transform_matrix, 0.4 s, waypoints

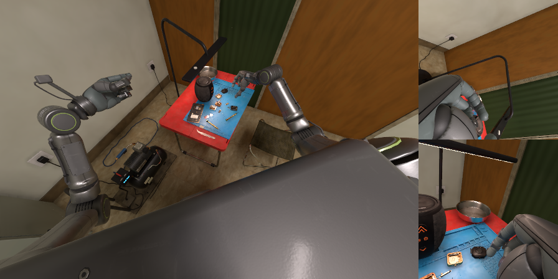R 717 -400 96, 19 35 -92, 97 -18 13, 44, tips 18 11 148, 18 93 149, 7 52 88, -11 48 78, -25 46 70. L 631 82 349, 10 -99 12, -93 -5 37, 12, tips 21 -35 128, 21 -77 129, 8 -52 88, -12 -48 79, -26 -46 71. Camera 119 -24 654, 49 -17 -85, -33 -94 0
right matrix: 0.124 0.974 0.188 0.717 0.920 -0.184 0.347 -0.400 0.373 0.130 -0.919 0.096; gripper: 0.044; thumb: 0.018 0.011 0.148; index: 0.018 0.093 0.149; middle: 0.007 0.052 0.088; ring: -0.011 0.048 0.078; little: -0.025 0.046 0.070
left matrix: 0.355 -0.929 0.100 0.631 0.149 -0.050 -0.988 0.082 0.923 0.366 0.121 0.349; gripper: 0.012; thumb: 0.021 -0.035 0.128; index: 0.021 -0.077 0.129; middle: 0.008 -0.052 0.088; ring: -0.012 -0.048 0.079; little: -0.026 -0.046 0.071

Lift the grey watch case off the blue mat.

right matrix: 0.300 0.933 0.198 0.660 0.792 -0.359 0.494 -0.378 0.532 0.009 -0.847 0.063; gripper: 0.037; thumb: 0.018 0.016 0.148; index: 0.018 0.092 0.149; ring: -0.012 0.048 0.078; little: -0.025 0.046 0.071
left matrix: 0.355 -0.929 0.101 0.631 0.150 -0.050 -0.987 0.082 0.923 0.366 0.122 0.349; thumb: 0.021 -0.034 0.128; middle: 0.008 -0.052 0.089; little: -0.025 -0.046 0.071
